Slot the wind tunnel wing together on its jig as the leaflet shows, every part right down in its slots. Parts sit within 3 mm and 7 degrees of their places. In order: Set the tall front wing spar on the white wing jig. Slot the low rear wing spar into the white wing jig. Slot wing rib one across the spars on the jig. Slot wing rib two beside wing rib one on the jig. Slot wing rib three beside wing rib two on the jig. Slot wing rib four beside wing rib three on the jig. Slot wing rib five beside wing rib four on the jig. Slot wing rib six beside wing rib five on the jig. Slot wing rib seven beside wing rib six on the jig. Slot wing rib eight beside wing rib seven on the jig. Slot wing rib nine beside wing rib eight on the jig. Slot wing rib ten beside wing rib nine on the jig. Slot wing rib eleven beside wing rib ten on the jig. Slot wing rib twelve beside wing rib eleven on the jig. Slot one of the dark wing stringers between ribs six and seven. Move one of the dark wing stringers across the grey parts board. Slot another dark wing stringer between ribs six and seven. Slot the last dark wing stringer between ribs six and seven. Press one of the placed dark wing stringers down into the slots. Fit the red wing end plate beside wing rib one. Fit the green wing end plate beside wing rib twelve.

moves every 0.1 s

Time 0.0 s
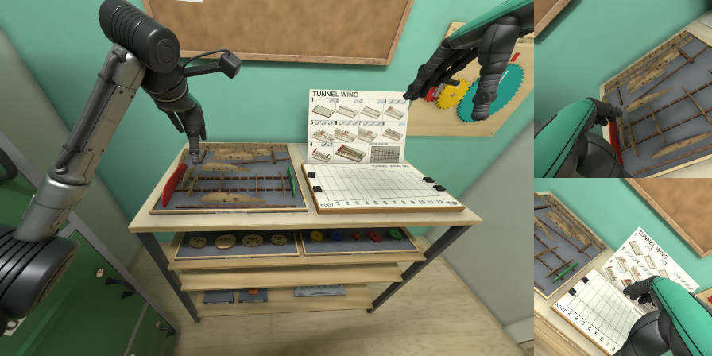C537 R573521328500600500480500598096t515488623i521606624m504606625r487607622l472604602e624530262 L462553342500600500520500402096t515512623i521394624m504394625r487393622l472396602e424563275 E489526

hold
R500496499 L500496499
R500488498e498496505 L500488499e507493498
R500481498501500500500e496494510 L500481499501500500500e512487495
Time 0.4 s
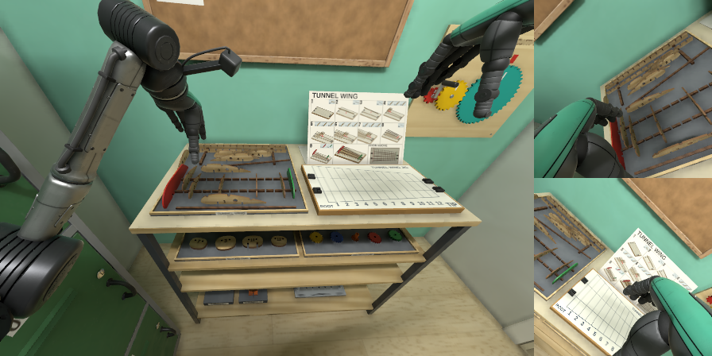C537 R573520329500600500480500598096t515488623i521606624m504606625r487607622l472604602e623532264 L462552342500600500520500402096t515512623i521394624m504394625r487393622l472396602e425565276 E489526

R500482499e495493510 L501480499e513486493
R500490500e495498510 L501490499500500500500e511493495
R500498502499500500500e495504510 L500499501499500500500e507500498
hold
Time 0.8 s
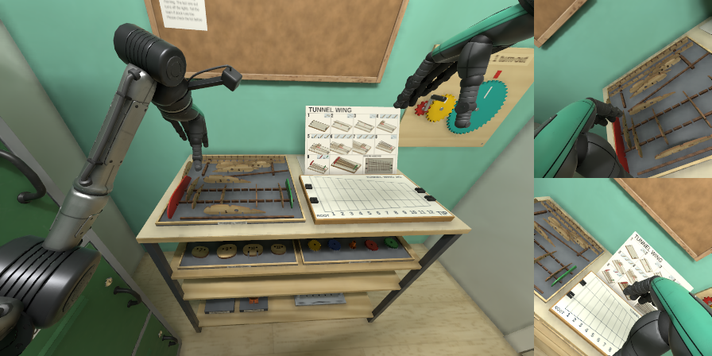C535 R572523332499600500480500598096t515488623i521606624m504606625r487607622l472604602e620537271 L461556346500600500520500402096t515512623i521394624m504394625r487393622l472396602e428568278 E489526

hold
hold
hold
B501499498
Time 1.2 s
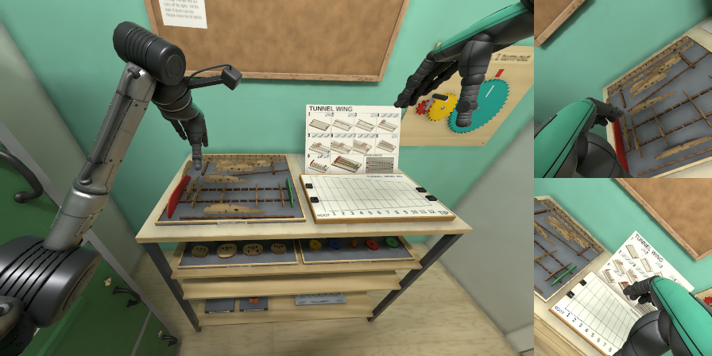C535 R572523332500600500480500598096t515488623i521606624m504606625r487607622l472604602e620537271 L461555346500600500520500402096t515512623i521394624m504394625r487393622l472396602e428567277 E489526

B503496490
B508492476
B513487462
B518482449
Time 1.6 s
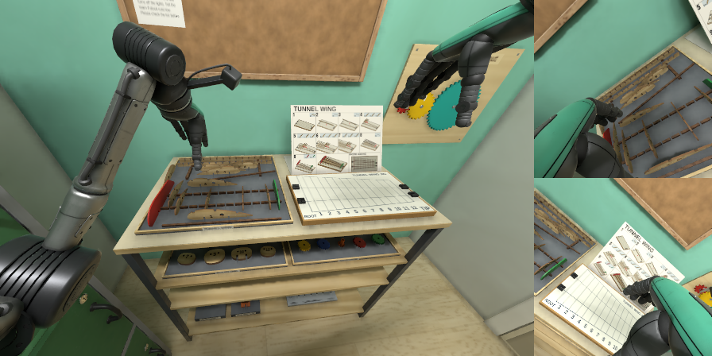C535 R572522332500600500480500598096t515488623i521606624m504606625r487607622l472604602e619537273 L461555346500600500520500402096t515512623i521394624m504394625r487393622l472396602e427568275 E489526

B521477439
B524474430
B525472425
B526471422
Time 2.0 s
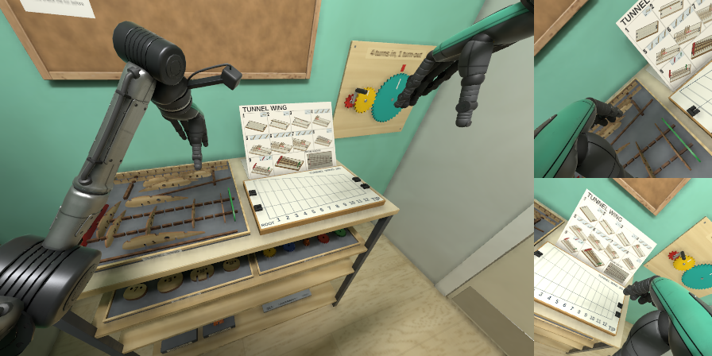C535 R572523332500600500480500598096t515488623i521606624m504606625r487607622l472604602e617537273 L461555346500600500520500402096t515512623i521394624m504394625r487393622l472396602e426567273 E489526

B525471422
B525472425
B523475432
B520478441
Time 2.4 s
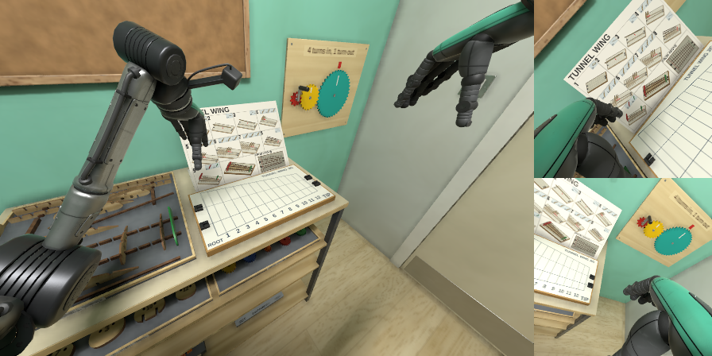C536 R572523332499600500480500598096t515488623i521606624m504606625r487607622l472604602e617537272 L461555345499600499520500402096t515512623i521394624m504394625r487393622l472396602e426567274 E489526

B516483452
B512488465
B507493480
hold
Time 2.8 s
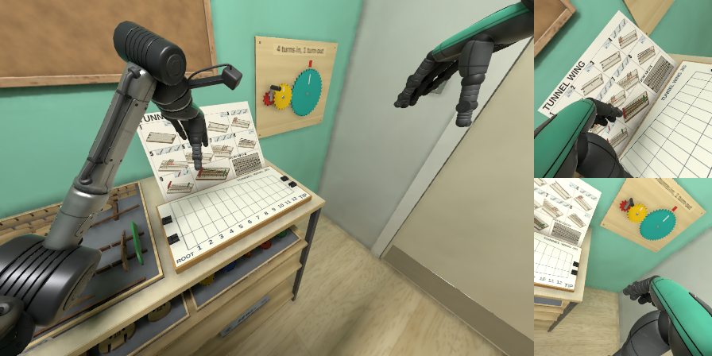C536 R572523332499600500480500598096t515488623i521606624m504606625r487607622l472604602e619537271 L461555345499600499520500402096t515512623i521394624m504394625r487393622l472396602e428567277 E489526

hold
hold
hold
hold
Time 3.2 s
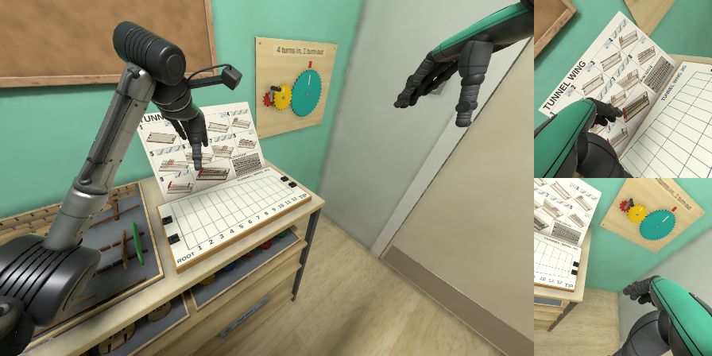C535 R572523332500600500480500598096t515488623i521606624m504606625r487607622l472604602e620537271 L461555346500600500520500402096t515512623i521394624m504394625r487393622l472396602e428567277 E489526

E501500
E516503
E544507
E575511
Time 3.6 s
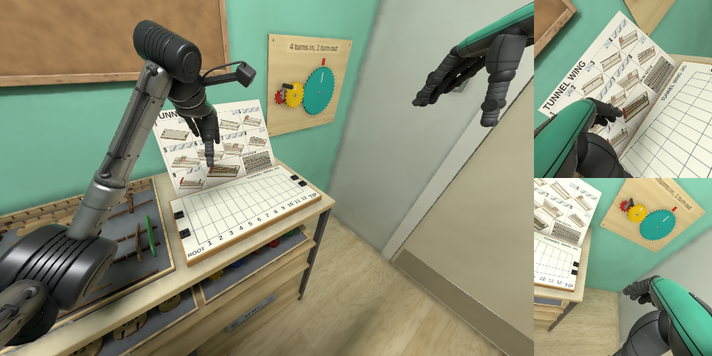C536 R582522325500600500489500599096t515488623i521606624m504606625r487607622l472604602e624537261 L472555349500600500511500401096t515512623i521394624m504394625r487393622l472396602e433567284 E494527

E593514
E589513
E564510
hold
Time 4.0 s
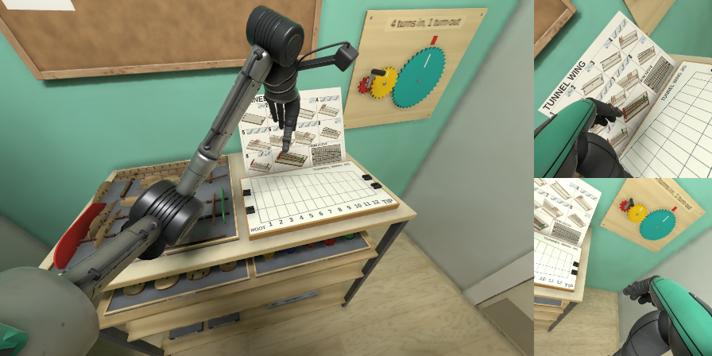C539 R610521294500600500522500597096t515488623i521606624m504606625r487607622l472604602e628536219 L514554352500600500478500402096t515512623i521394624m504394625r487393622l472396602e456566304 E514530

hold
hold
hold
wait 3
Li499500500m500504500
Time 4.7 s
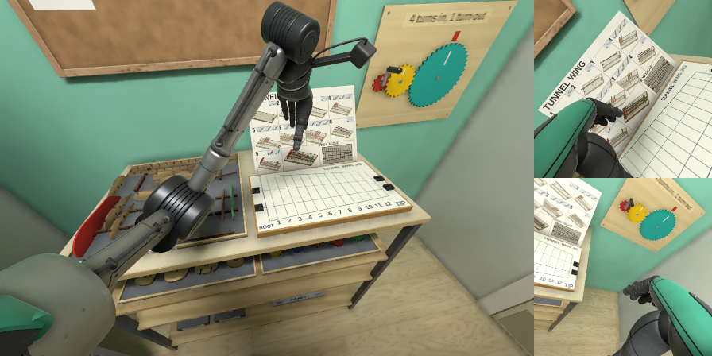C539 R612521291500600500525500597096t515488623i521606624m504606625r487607622l472604602e628536215 L518554352500600500475500403096t515512623i521394624m504394625r487393622l472396602e458566305 E515530

Li498500500m500524497r500516501l500505502
Li496500500m501551480r500543492l502529507
Li495500500m502555456r502563465l506558492
Lm502535456r503549448l507559464
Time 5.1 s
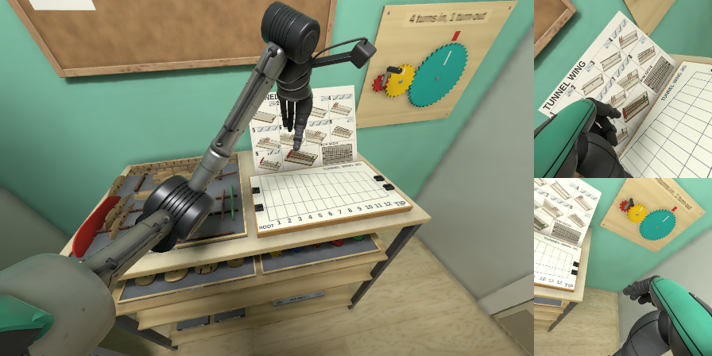C539 R612521291500600500525500597096t515488623i521606624m504606625r487607622l472604602e628536215 L518554352500600500475500403075t515512623i516395624m505451595r488449602l475441604e458566305 E515530

Lm501513472r502524457l505535455
Lr501504479l501508465
Lm500502495l500500488
R500500500 L499500500t500499500i500502500r500499495l501499494
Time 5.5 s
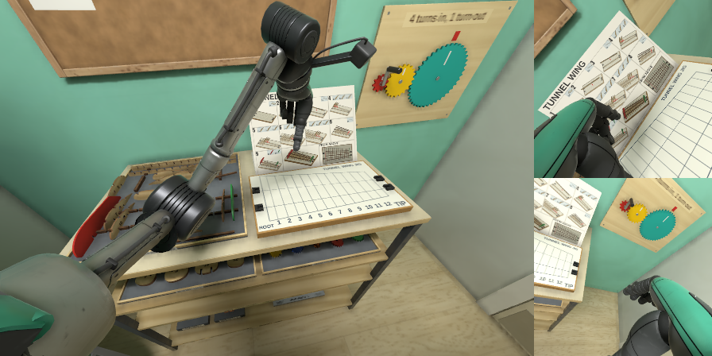C539 R612521291500600500525500597096t515488623i521606624m504606625r487607622l472604602e628536215 L518554352500600500475500403071t515512623i515396624m506456576r490461570l479461562e458566305 E515530

R503507498 L492502504500499500500t500493501i500507501r500499496e490500502
R507517495 L481505510501498500500t500488501i500512500m500500499e478500503
R512529491 L471508515501496500500t500485501i500508499e471503501
R515538488 L464511518501495500500t500487500
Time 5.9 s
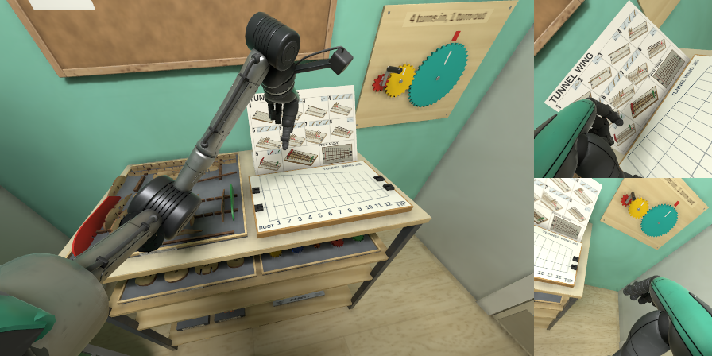C539 R615530288500600500525500597096t515488623i521606624m504606625r487607622l472604602e628537206 L509556356499600501479501402050t515499624i515410626m506457574r490460566l479461559e451566305 E515530

R517545485 L461512519501495500500t500487500i500506499
R517549485 L459512520501495500500t500486500i500511500
R515550485e481488449 L460512521501495500500t500487500i500513500
R513551485 L460512521501494500500t500489500i500513500
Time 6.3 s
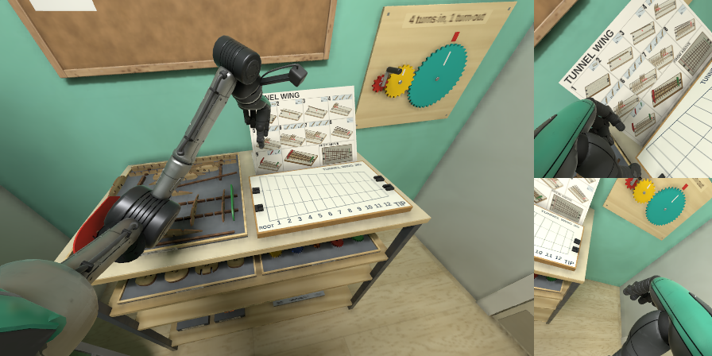C539 R622550282500600500525500597096t515488623i521606624m504606625r487607622l472604602e622532182 L493562365499600502486502401029t515483624i515421625m506457574r490460566l479461559e440570304 E515530

R511552485 L460512521501494500500t500491500i500512500
R510552485 L460512521501495500500t500492500i500511500
R508552485 L460512521501495500500t500492500i500511500
R505553485 L460512521501494500500t500490500i500509500
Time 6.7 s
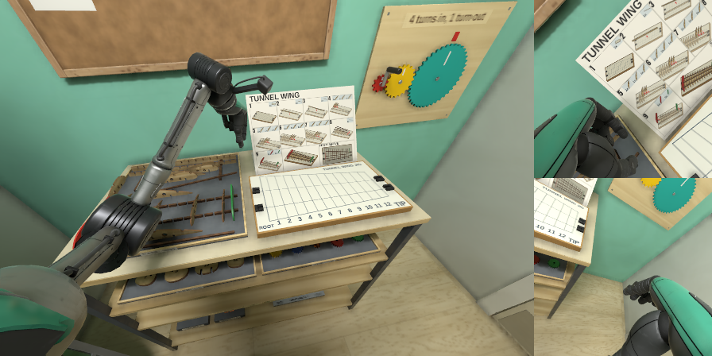C539 R626572276499600500525500597096t515488623i521606624m504606625r487607622l472604602e615529169 L476566373500600503494503400013t515473624i516435625m506457574r490460566l479461559e431573301 E515530

R503553485 L460512520502494500500t500497500i500504500
R501552485e491497489 L460512520502495500500t500496500i500503500
R498552485e494499493 L461513520501495500500t500499499i500503499
R497552486 L461512521501495500500t501489497i502512497m500500498r500500498l500500499
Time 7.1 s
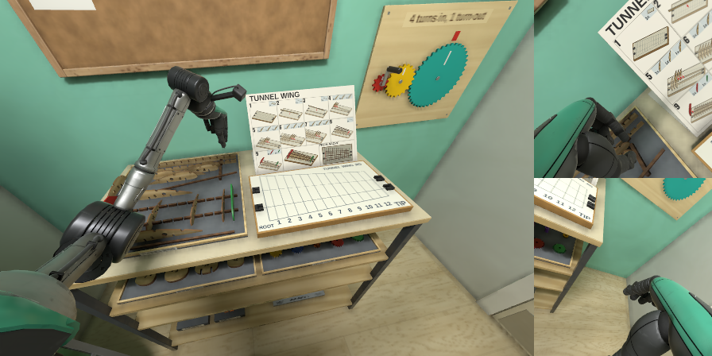C539 R626591271499600500525500597096t515488623i521606624m504606625r487607622l472604602e611527165 L462571380499600505500505400006t515469624i516439625m506457574r490460566l479461559e423574298 E515530

R496553486 L460512521502494500500t500498500i500501500m500499500r500501500l500501500
R495553485 L460512520502494500500t501492498i501507498m500500499r500500499l500500499
R494553485e505506505 L461512520502495500500t499505502i498494502m500500501r500500501l500500501
R495552485e507511506 L460512521501495500500t499503501i499496501
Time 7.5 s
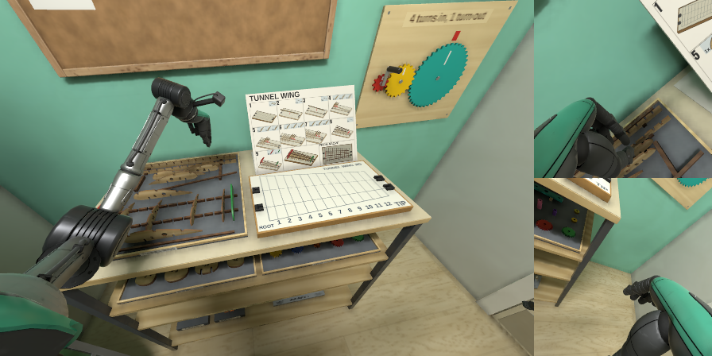C539 R624616264499600500525500597096t515488623i521606624m504606625r487607622l472604602e612527166 L443576390499600507509507401000t516464624i516443625m506456574r490460566l479461559e418574295 E515530

R495552486e508516506 L460512521501494500500
R495552486e507522504 L461512520502494500500
R495550487 L461513520502495500500
R496546487 L461512520502495500500
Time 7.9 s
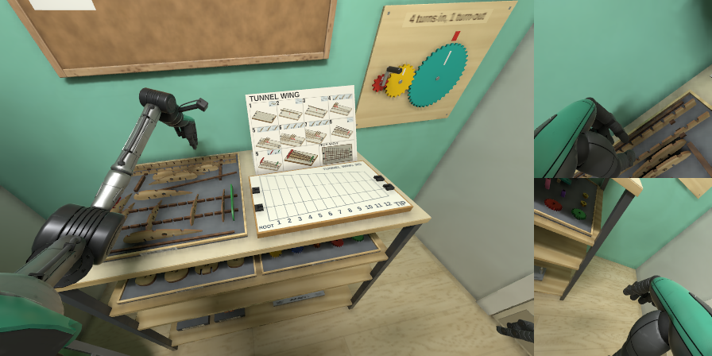C539 R622637258499600500525500597096t515488623i521606624m504606625r487607622l472604602e615535168 L426582398499600508516508402004t515467624i516440625m506456574r490460566l479461560e415572295 E515530

R496537489 L460511521502494500500
R497527492500500499500 L461512521502494501500
R498515496 L465518518501495501500
L472525515501496501500
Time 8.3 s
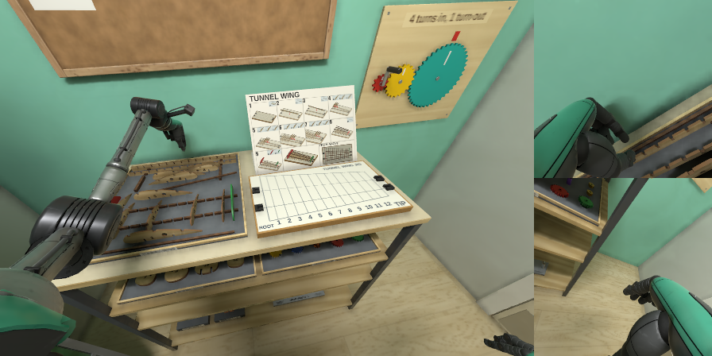C539 R621647255499600500525500597096t515488623i521606624m504606625r487607622l472604602e616542169 L411588406498600509524509403004t515467624i516440625m506456574r490460566l479461560e415568297 E515530

L483527509
L493524504501499500500
L499516501
hold
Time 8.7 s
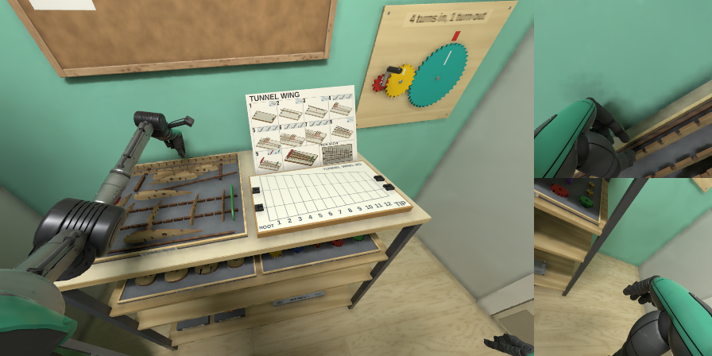C539 R621647255500600500525500597096t515488623i521606624m504606625r487607622l472604602e616542169 L408597407498600510525510404004t515467624i516440625m506456574r490460566l479461560e416569297 E515530

hold
hold
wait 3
L501499500
hold
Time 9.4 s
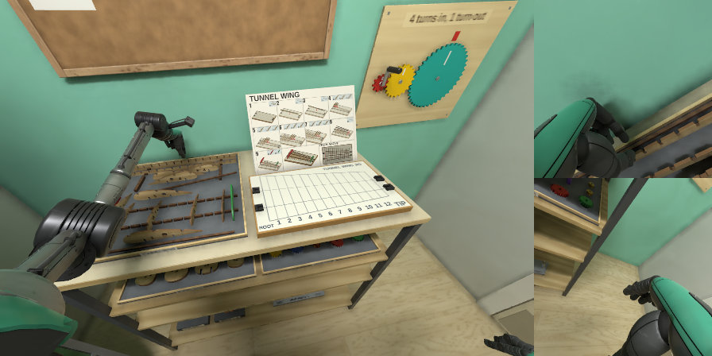C539 R621647255500600500525500597096t515488623i521606624m504606625r487607622l472604602e616542169 L408597407498599510525510404004t515467624i516440625m506456574r490460566l479461560e416570297 E515530

hold
hold
L497506499500500501500
L495513498
L495517498
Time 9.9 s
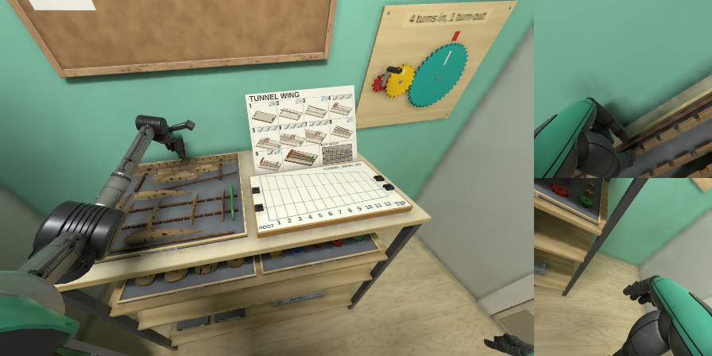C539 R621647255500600500525500597096t515488623i521606624m504606625r487607622l472604602e616542169 L407600407497599510525510404004t515467624i516440625m506456574r490460566l479461560e416571296 E515530

L497516499
L499514499
L500510500
L500505500
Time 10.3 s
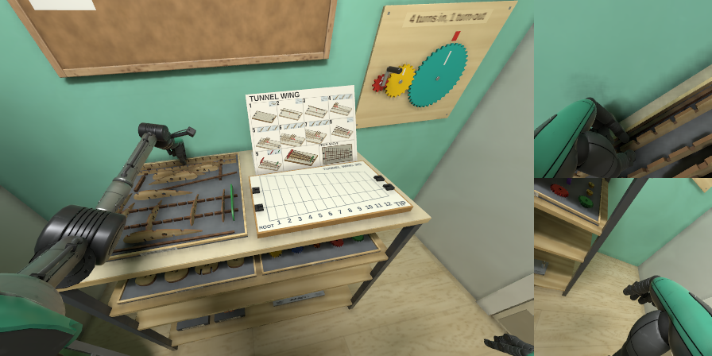C539 R621647255500600500525500597096t515488623i521606624m504606625r487607622l472604602e616542169 L406605407497599510525510404004t515467624i516440625m506456574r490460566l479461560e416572295 E515530

L500502500
hold
hold
Lt500495500i500504500
hold
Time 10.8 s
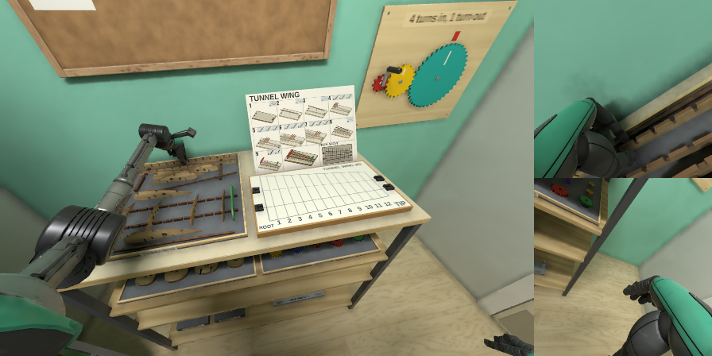C539 R621647255500600500525500597096t515488623i521606624m504606625r487607622l472604602e616542169 L406605407497599510525510404001t515465624i516442625m506456574r490460566l479461560e416573295 E515530

Lt500495500i500504500
Lt500495500i500505500
Lt500496500
Lt500501500i501505500
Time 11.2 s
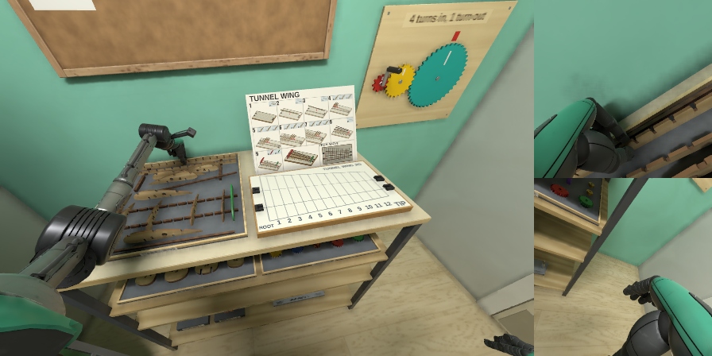C539 R621647255500600500525500597096t515488623i521606624m504606625r487607622l472604602e616542169 L406605407497599510525510404000t515461625i516445626m506456574r490460566l479461560e416573295 E515530

Lt501496498i501504498m500500499r500500499
Lt501492497i501507497m500500497r500500497l500500497
Li501505497
Lt501491498i501507498m500500497r500500497l501500497
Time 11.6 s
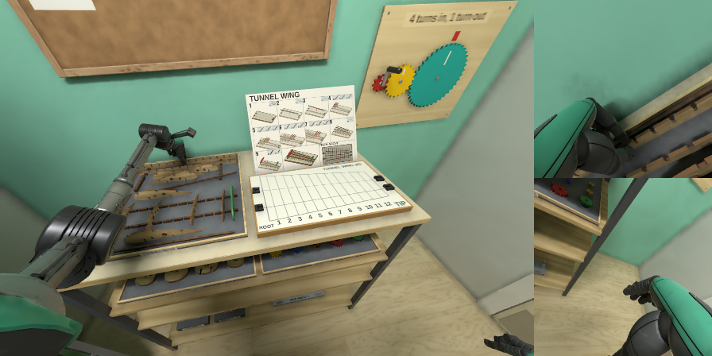C539 R621647255500600500525500597096t515488623i521606624m504606625r487607622l472604602e616542169 L406606407497599510525510404000t515461624i516446625m506456571r490460564l479461557e416573295 E515530

Lm500500497r500500497l501499498
Lm500500497r500500497l501499498
L500500500m500500497r500500497l500500498
L500494500m500500497r500500497l500500498
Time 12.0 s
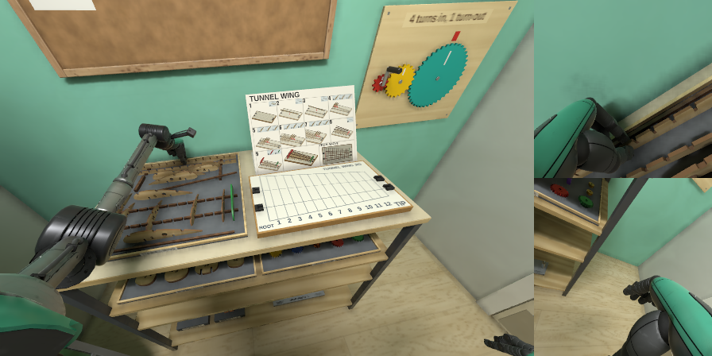C539 R621647255500600500525500597096t515488623i521606624m504606625r487607622l472604602e616542169 L406605407497599510525510404000t515461625i516446626m506456568r490460560l479460555e416573295 E515530

L500483500
L500468500m500500497r500499498l500499498
L500455499
L502455488
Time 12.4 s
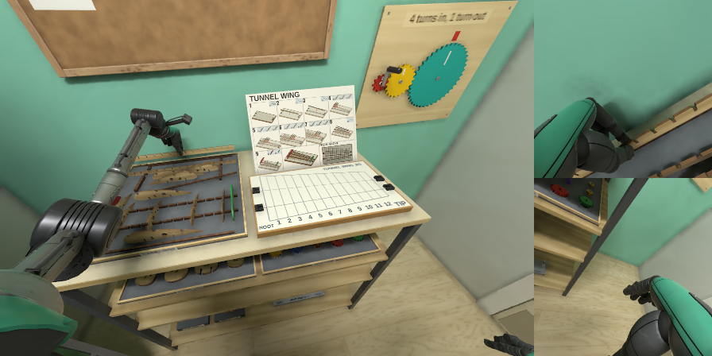C539 R621647255500600500525500597096t515488623i521606624m504606625r487607622l472604602e616542169 L406591406497599510525511404000t515460625i516446626m506456565r490459558l479459552e415569296 E515530

L505466470m500499499r499498499
L507482454
L509493446
L515499445
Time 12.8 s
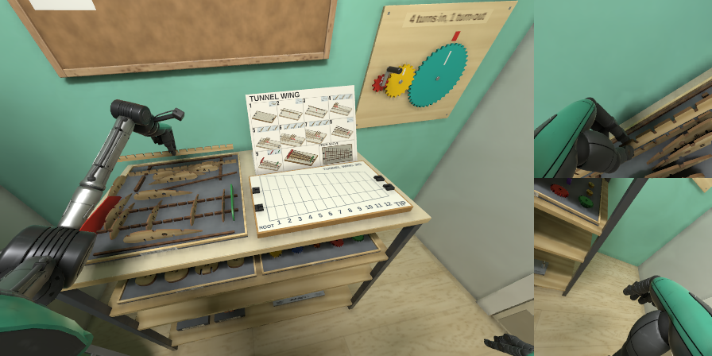C539 R621647255500600500525500597096t515488623i521606624m504606625r487607622l472604602e616542169 L410584388496599511525512404000t515460625i516446626m506455564r490458557l478459552e406575286 E515530

L524501448
L534501455
L543501462
L549501470
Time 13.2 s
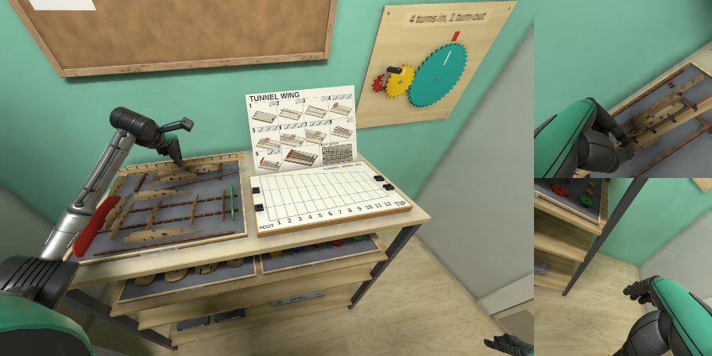C539 R621647255500600500525500597096t515488623i521606624m504606625r487607622l472604602e616542169 L423584372496599511525512404000t515460625i516446626m506455564r490458557l478459552e401581276 E515530

R500500500 L553501476
L555500481
L557500484
L557500487
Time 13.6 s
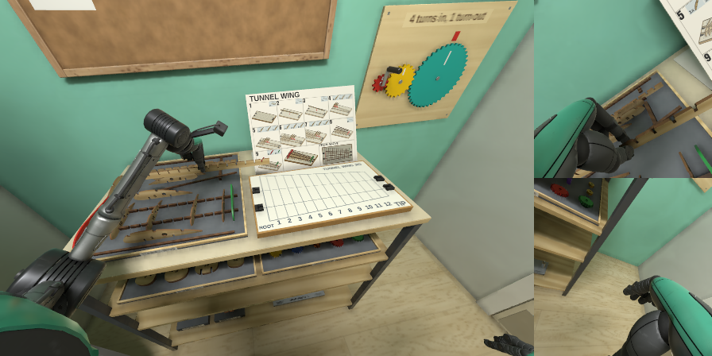C539 R621647255500600500525500597096t515488623i521606624m504606625r487607622l472604602e616542169 L448585363497599510525511404000t515460625i516446626m506455564r490458557l478459552e408585279 E515530

L558500488
L558499489
L557499490
L556499490e535500517
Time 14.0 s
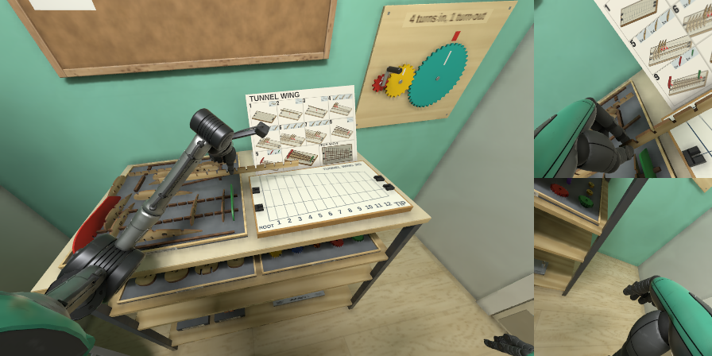C539 R621647255500600500525500597096t515488623i521606624m504606625r487607622l472604602e616542169 L471585359497599510525510404000t515460625i516446626m506455564r490458557l478459552e421587287 E515530

L557499489e536499516
L557499489
L557500490500501499500
L557499490
